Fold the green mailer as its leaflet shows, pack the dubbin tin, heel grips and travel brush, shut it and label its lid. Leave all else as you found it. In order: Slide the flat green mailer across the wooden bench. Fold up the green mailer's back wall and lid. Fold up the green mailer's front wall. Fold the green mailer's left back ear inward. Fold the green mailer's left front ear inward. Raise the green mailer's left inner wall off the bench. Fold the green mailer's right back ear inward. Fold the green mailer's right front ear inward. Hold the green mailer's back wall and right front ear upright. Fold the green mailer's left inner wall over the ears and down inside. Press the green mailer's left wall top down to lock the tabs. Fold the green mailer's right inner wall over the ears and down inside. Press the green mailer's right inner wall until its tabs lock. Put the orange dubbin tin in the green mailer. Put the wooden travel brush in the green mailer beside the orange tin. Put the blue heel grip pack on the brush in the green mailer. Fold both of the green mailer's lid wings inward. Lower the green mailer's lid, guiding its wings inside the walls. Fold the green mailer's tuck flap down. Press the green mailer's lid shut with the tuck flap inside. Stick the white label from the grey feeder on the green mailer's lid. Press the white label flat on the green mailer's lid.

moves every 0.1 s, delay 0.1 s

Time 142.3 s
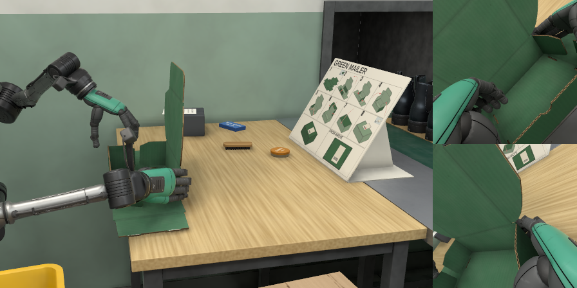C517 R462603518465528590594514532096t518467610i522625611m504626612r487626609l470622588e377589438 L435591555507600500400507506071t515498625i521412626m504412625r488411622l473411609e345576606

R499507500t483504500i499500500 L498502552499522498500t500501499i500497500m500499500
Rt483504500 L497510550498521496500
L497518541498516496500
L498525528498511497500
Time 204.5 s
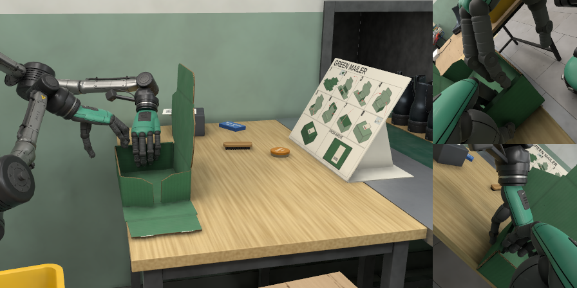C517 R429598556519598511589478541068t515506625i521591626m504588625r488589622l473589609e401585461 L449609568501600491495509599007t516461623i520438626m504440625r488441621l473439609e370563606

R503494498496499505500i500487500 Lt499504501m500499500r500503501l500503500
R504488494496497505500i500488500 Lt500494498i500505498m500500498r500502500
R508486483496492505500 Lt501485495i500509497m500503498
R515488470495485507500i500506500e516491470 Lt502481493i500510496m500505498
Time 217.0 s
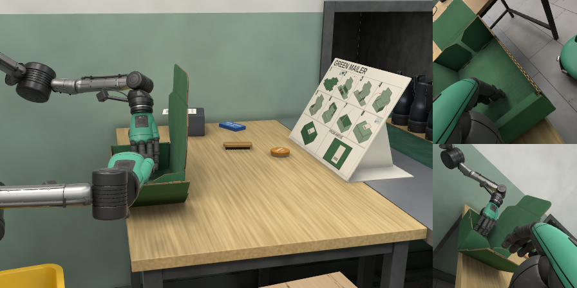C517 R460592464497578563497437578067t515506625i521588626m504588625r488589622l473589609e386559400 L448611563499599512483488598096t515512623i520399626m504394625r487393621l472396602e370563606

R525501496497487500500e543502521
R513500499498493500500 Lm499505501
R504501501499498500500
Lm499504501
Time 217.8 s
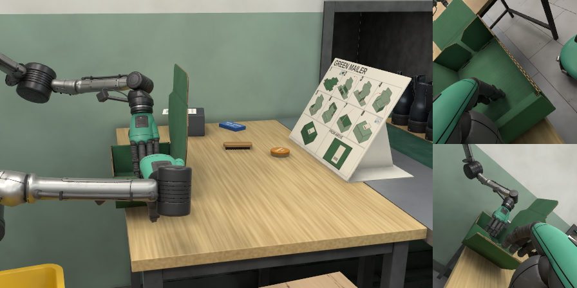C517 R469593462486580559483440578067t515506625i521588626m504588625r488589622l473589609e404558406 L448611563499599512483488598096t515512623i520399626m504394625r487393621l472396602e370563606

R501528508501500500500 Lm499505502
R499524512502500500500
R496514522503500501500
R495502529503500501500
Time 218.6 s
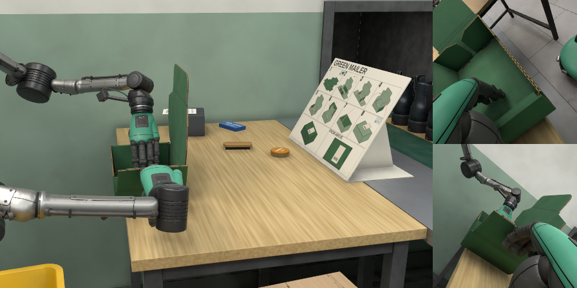C517 R466601478484575564484434573067t515506625i521588626m504588625r488589622l473589609e403566413 L448611563499599512483488598096t515512623i520399626m504393626r487393621l472396602e370563606

R494483529502500501500
R494485530503500501500 Lm499505501
R494489532m500501500
R493494533502500500500
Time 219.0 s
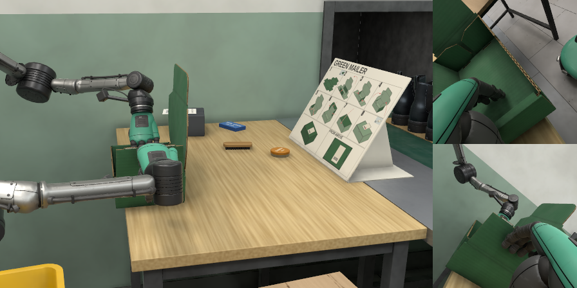C517 R464594490484573566484432571066t515506625i521588626m504587625r488589622l473589609e403567414 L448611563499599512483488598096t515512623i520399626m504394626r487393621l472396602e370563606

R493499533e501506509
R493504533e502506509
R493508533499501500500i500502500
R494511530495501499500i500503499
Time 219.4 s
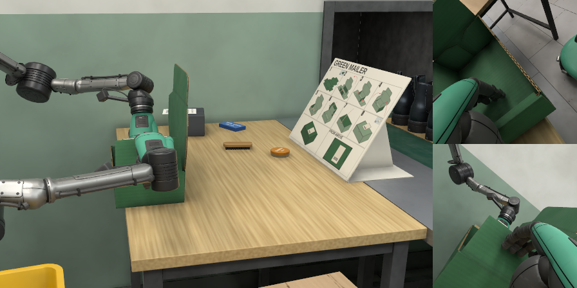C517 R461593504484572567484431570065t515506625i521586626m504588625r488589622l473589609e403570418 L448611563499599512483488598096t515512623i520399626m504394625r487393621l472396602e370563606

R496514523489500498500i500503499 Lm499504502
R497517516484500497500i500501500
R498517510482500496500 Lm499504502
R499514506486500496500i500499500m500501500 Lm499504501
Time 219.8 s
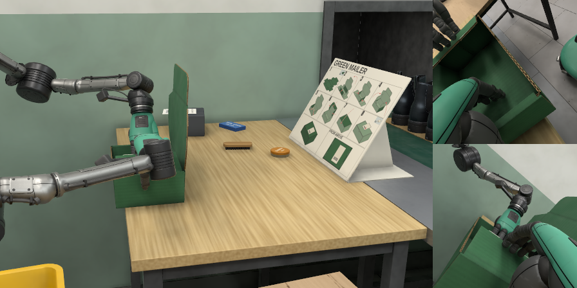C517 R458599514486581557482441579068t515506625i521589625m504588625r488589622l473589609e406570420 L448611563499599512483488598096t515512623i520399626m504394625r487393621l472396602e370563606

R500508503493500498500
R501503501t501503500i500499500m500499500r500496500l499497500
R501502500499500500500t501507500i500497500m500497500r500495500l499496500
Rl500498500
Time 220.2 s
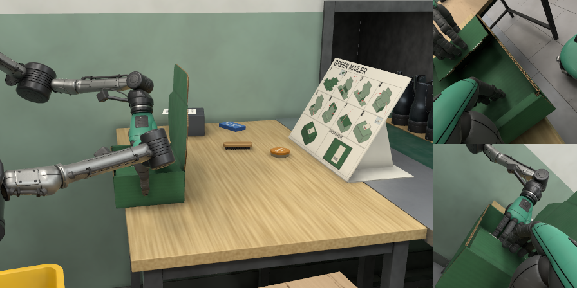C517 R458602514489588546480453586068t515505625i521588625m504589625r488587622l473588610e408569420 L448611563499599512483488598096t515512623i520399626m504394625r487393621l472396602e370563606

Rt500507500i500496500m500496500r500497500l499500499
Ri500496500m500496500r500497500l499501498
Rt500505500i500497500 Lm500504502
Rt500503500i500499500m500498500
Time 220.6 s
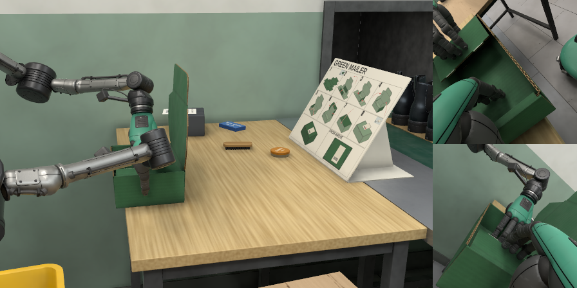C517 R458603514489588545480453586063t515508624i521586625m504587625r488582622l473582611e408569420 L448611563499599512483488598096t515512623i520399626m504394625r487393621l472396602e370563606

Rt500502500
R500502502498500500500t500507500i500498501m500498500 L499506503t500495501i501502500m500507501r500506500l500504502
R500504502494501499500i500498500 L499504503t500490502i501508500m500512501r500511500l500508504
R500506502490501498500t500508500i500497500m500497500r500498500l500498500 L499502503t500488501i500507499m500513500r500512500l500507504
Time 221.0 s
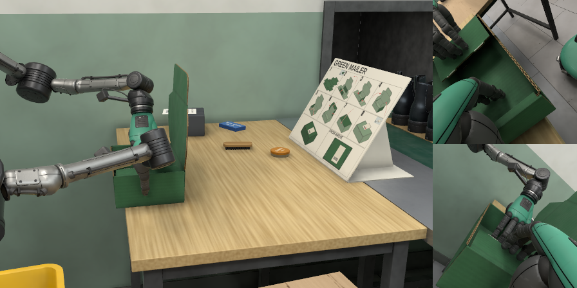C517 R458603514489589545480454587063t515507624i521585625m504586625r488581622l472583609e408568420 L448611563499599512483487598096t515511623i521400626m504394625r487395621l472397603e370563606

R500507501488500497500i500496500m500496500 L500499503t500488500i500506498m500513500r500512500l500505503
R500507501489500497500t500505500i500495500m500495500r500497500l500497500 L500497502501500501500t500490499i500507499m500513500r500513500l501507503
R500508500490500498500t500505500i500494500m500494500r500499500l500497500 L500496501499499500500t500489500i500512500m500512501r500512500l501510503
R500508499490500498500i500495499m500495499r500498500l500496500 L499497502496499499500t500487500i500513500m500512500r500512500l500510502
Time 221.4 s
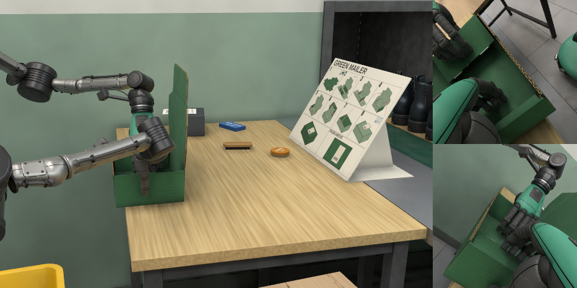C517 R458605514493595531479468593053t515514624i521582625m504583625r488579622l472581609e411566420 L448610564497599514483486597070t515495624i521410625m504409625r488412621l472406607e370563606

R500508499490500498500t500505499i500495499m500496499l500496500 L499498504493499499500t500488500i500512500m500512500r500512500l500511500
R500508499491500498500t501506499m500497500l500496500 L499499505491498498500t500490500i500512500m500512500r500512500l500511500
R500508498493500498500i500496500m500497500r500499500l500497500 L499500505490498498500t500491500i500511500m500512500r500510500l500511500
R500507497495500499500t500504500l500497500 L498500505491498498500t500491500i500505500m500505500r500505500l500510500
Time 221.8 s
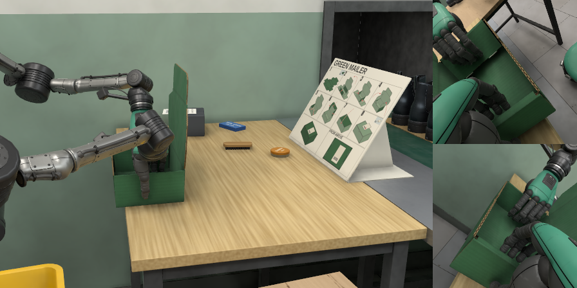C517 R458609513495598517479482596042t515520624i521577624m504578625r488578622l472576609e414565421 L448609565499600505480495598040t515481624i521427625m504425625r488428621l473421609e367564607

R501507497496500499500i500496500m500497500r500499500 L499499505491498499500t500497500i500503500m500505500r500503500l500504500
R501506497496500499500t500503500m500497500l500498500 L499500503492499499500t500497500r500501500l500503500
R501504497t500503499i500496500m500497500r500499500l500498500 L499500502t500494498i500505499m500503499
R500502497498500500500t500504499i500496500m500497500r500499500l500497500 Lt500499500i500501500m500501500
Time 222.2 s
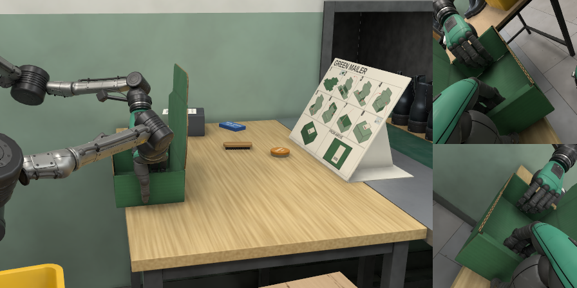C517 R459611512497599511478489597035t515524624i521574625m504575625r488577622l472573609e415564422 L447609566502600492478508597026t515474625i521433625m504433625r488433621l473430609e364566608

R500502497t500505499i499495500m500496500r500499500 Lt500500501
R501501497499500500500t501506500i499495500r500498500l500498500 Lt500502501
R501500496t501507499i500495499m500497499l500498500 Li500499500
R501499496t501507499i500494499m500496500r500498500l500497500
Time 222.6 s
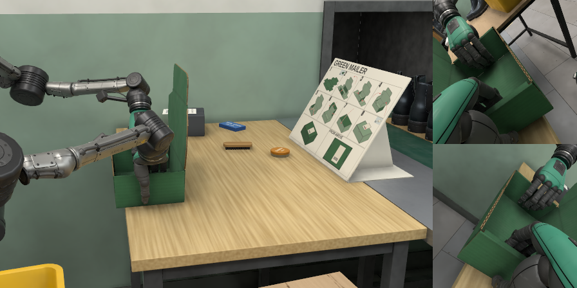C517 R459612511497600509478491597027t515528623i521570625m504571625r488575622l472570609e415564421 L447609567502600491478509597023t515472625i521435625m504434625r488433621l473431609e363566608

R500498497t500508498i500493499m500495499r500498500
R501498497t500509498i500493499r500498499l500498500
R501499497t501511497i500492498m500495499r500498499l500498500
R500499498t501513496i500492498m500495499r500498500l500498500
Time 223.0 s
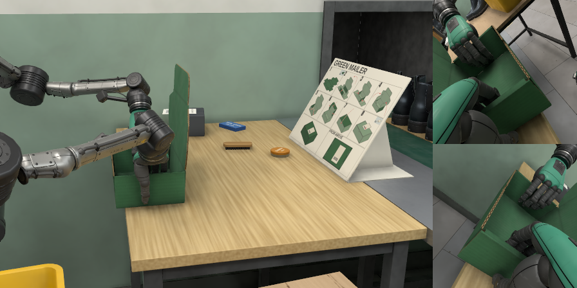C517 R459611509497600509478491597024t515530623i521568625m504569625r488573621l472567609e415563420 L447609567502600491478509597024t515473625i521434625m504434625r488433621l473431609e363566608

Rt501514496i499491498m500494499
R500499500t501515496i499490498r500499500
Rt501516495m500494498r500498500l500499500
Rt502518494i500489497m501493498l500498500
Rt502519494i500488497m501492498r500498500
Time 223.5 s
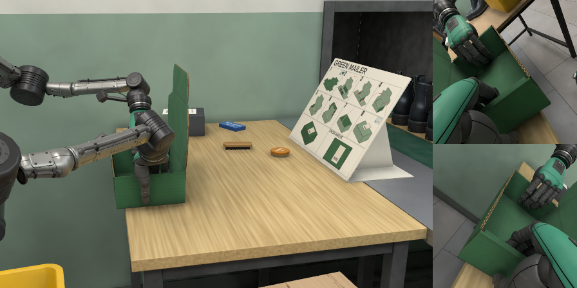C517 R459611509497600509478491597022t515530623i521567625m504568625r488570621l472566609e415563420 L447609567502600491478509597024t515473625i521434625m504434625r488433621l473431609e363566608

Rt502520494i500487497r500498500
Rt502522492i499487496m500492497r500498500
Rt502523492i499486496m500491497r500497500
Rt502524491i499485495
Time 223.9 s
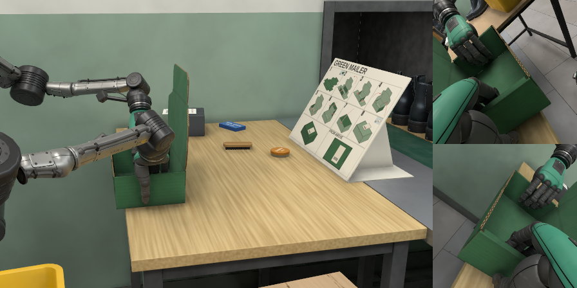C517 R459611509497600509478491597021t515531623i521567625m504567625r488568621l472565609e415563420 L447609567502600491478509597024t515473625i521434625m504434625r488433621l473431609e363566608

Rt503525490m500490497r500497499
Rt503526490i500484495r500497499l500499500
Rt503527489i500484495l500498500
R499499499
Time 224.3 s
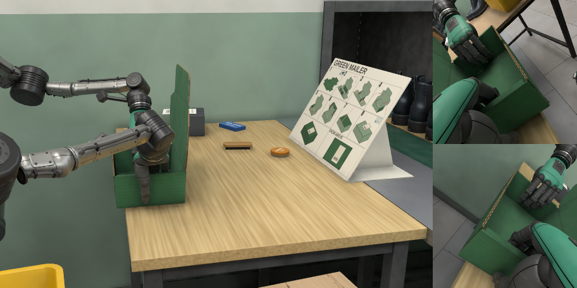C517 R459611509497600509478491597018t515532623i521565625m504565625r488566621l472564609e415563420 L447609567502600491478509597024t515473625i521434625m504434625r488433621l473431609e363566608

Rt502527489i499483495m501491497r500498500
Rt502527488i499483494m501490496r500498500l501498500
Rt503528488i499482494m501490497r500498500
Rt503528487i500482494m500490497r500497500l500498500
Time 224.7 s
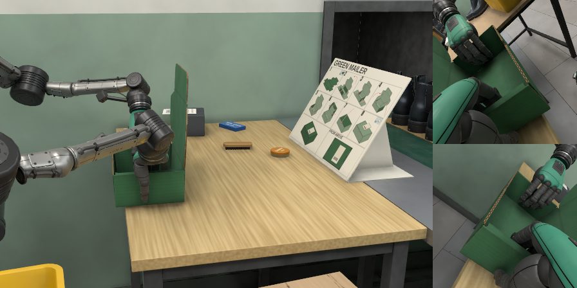C517 R459611508497600509478491597010t516537622i521562624m504562624r488564621l472562609e414563420 L447609567502600491478509597024t515473625i521434625m504434625r488433621l473431609e363566608

Ri500483494
Rt503526487i499481493m500490497r500497499l500498500
Rt501514494i498491496m500495498r500499500l500499500
Rt500501500i499501500m500501500r500501500l500501500
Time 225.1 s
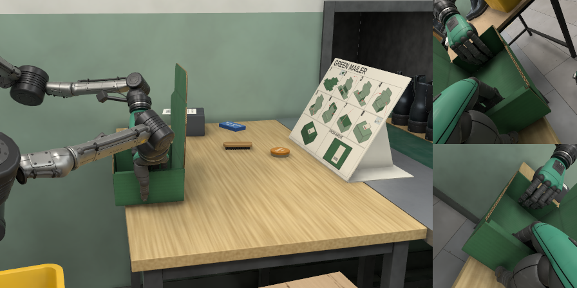C517 R459611508497600509478491597003t516540622i522559625m504559624r488560620l473561609e414563420 L447609567502600491478509597024t515473625i521434625m504434625r488433621l473431609e363566608

Rt500500499i500502500m500502500r500503500l500502500
Rt500499500i501502500m501502500r500503500l500503500
Rt500499500i500502500m500502500r500504500l500503500
Rt500498500i500502500m500503500r500504500l500503500
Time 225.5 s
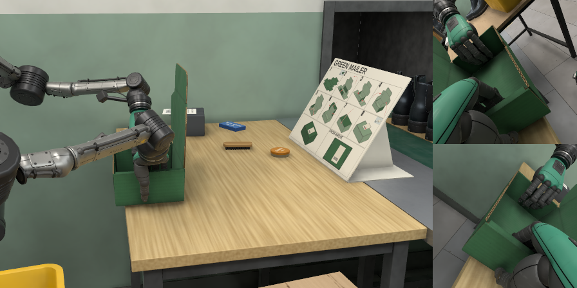C517 R459611508497600509478491597009t516538622i521562625m504562625r488563621l473563609e414563420 L447609567502600491478509597024t515473625i521434625m504434625r488433621l473431609e363566608

Rr500501500
Rm500500499r500499500
Rt500495501m500501500r500499501l500503500
Rt500493502i500501501r500501501
Rt500493502i500502501m500502501
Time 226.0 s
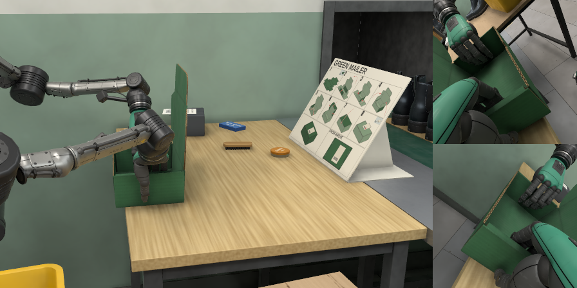C517 R459611509497600509478491597013t515536622i521564625m504564624r488565621l473566609e414563420 L447609567502600491478509597024t515473625i521434625m504434625r488433621l473431609e363566608

hold
hold
Rt500498500
hold
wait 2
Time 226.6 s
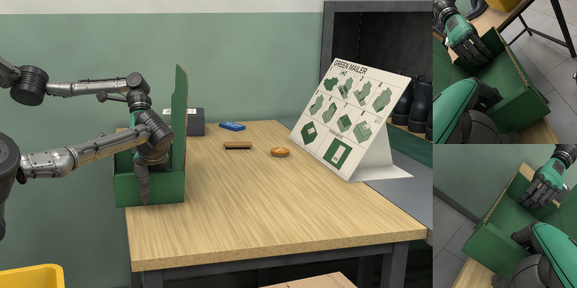C517 R459611508497600509478491597023t515528624i521565626m504566625r488566621l473568609e414563420 L447609567502600491478509597024t515473625i521434625m504434625r488433621l473431609e363566608

Rt500504500i500494499m500496500r500495500l500495500 Lt500494500i500504500m500505500r500505500l500505500
hold
Rt500504500i500495500m500495500r500495500l500495500 Lt500494500i500505500m500505500r500505500l500505500
Rt500504500i500501500m500495500r500495500l500495500 Lt500495500i500505500m500505500r500505500l500506500
Rm500495500r500495500l500495500 Lt500495500i500505500m500505500r500505500
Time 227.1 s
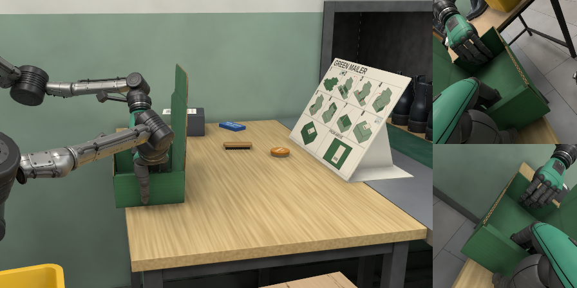C517 R459611508497600509478491597014t515531624i521560625m504561625r488561622l473563609e414563420 L447609567502600491478509597013t515467625i521438625m504439625r488438622l473436609e363566608

Rt500504500m500495500r500495500l500495500 Lt500495500i500505500m500506500r500505500l500506500
Rt500504500m499500500r500499500l500495500 Lt500500499m500501499r500501500l500506500
Rt499500500i500501500m500499500r500499500 L500500500t500493497i500503498m500502498r500502499
Rt500505498i500497499m500498499r500498499l500499500 Lt501485495i500505498m500503498r500502499l500502499
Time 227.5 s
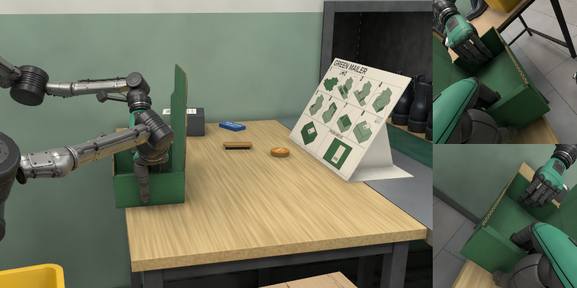C517 R459611509497600509478491597010t515535624i521562625m504557626r488557622l473557610e414563420 L447609566502600491478509597007t515465625i521443626m504443626r487443622l473443610e363566608

Rt501512496i499494498m501496498 Lt502480493i499507497m500504498r500502499l500502499
Rt502516494i499492498m500495498r500497499 L500500500500499500500
Rl500499499 Ll501502499
Rm500495498l500498499 Lt502482494
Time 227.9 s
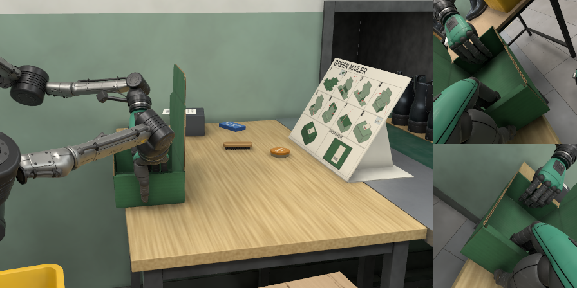C517 R459611508497600509478491597005t515537624i520558624m504557625r487557622l473557610e414563420 L447609567502600492478509597005t515463624i521444625m504443625r487443621l472443610e363566608

Rt501514495l500497499
Rr501496499l500498499 L500499500l501501500
hold
R504499501500500500500l501498500 L503500501
R510499502l501499500 L509500501
R517500503500499500500l501498500 L515500502500499500500
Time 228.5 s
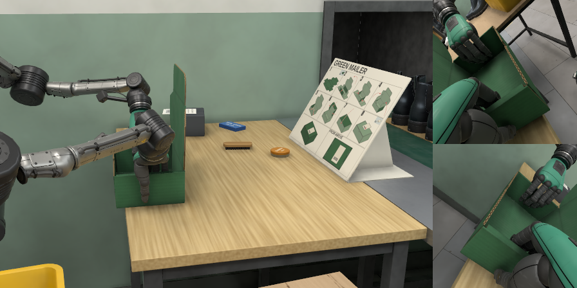C517 R460611509497600509478491597005t515537624i520557624m504556625r488556622l472557609e415563420 L448609567502600492478509597005t515463624i520443625m504443625r487443622l473442610e364566608

R522500504 L519500503500498500500
R522500505500499500500 L519500503
R519500504 L517499503500498500500
R513499503l500498499 L512499502
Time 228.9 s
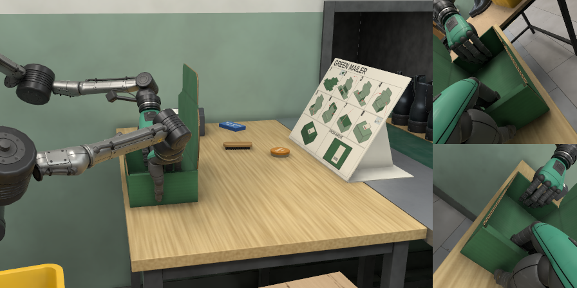C517 R468611510496600508476491597005t515537624i520557624m504556625r488556622l473557610e419564427 L455609568502600492477509597005t515463624i520443625m504443625r487443622l473442610e370564605

R507499501500500499500
R502500500 L501500499t501483494r501503499l500502499
hold
hold
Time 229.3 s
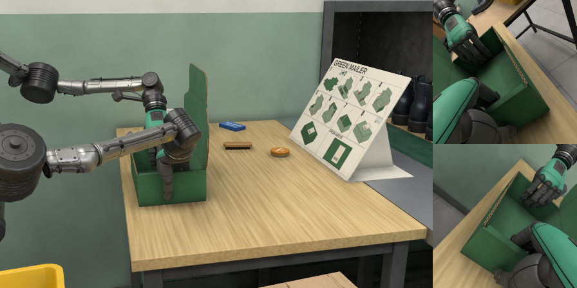C517 R472611511497600508475491596005t515537624i520557624m504556625r488556622l472556609e421564429 L458609568502600492476509597005t515463624i520443625m504443625r487443622l473442610e373563604

hold
Rt501511497i500497499m500496499r500497499l500499500 Lt501487495i500505498m500503499r500502499l500501500
Rt500504499i500499500m500499500r500499500 Lt500496499i500502500m500501500r500501500
Rt500499500i500501500m500501500r500501500l500501500 Lt500501500i500499500m500499500r500499500l500499500
Ri500502500m500502500r500502500 Lt500501500i500499500m500499500r500498500
Rt500499500i500502500m500502500r500502500l500502500 Lt500501500i500498500m500498500r500498500l500498500
Rt500498500i500503500m500503500r500503500l500503500 Lt500502500i500497500m500497500r500497500l500497500
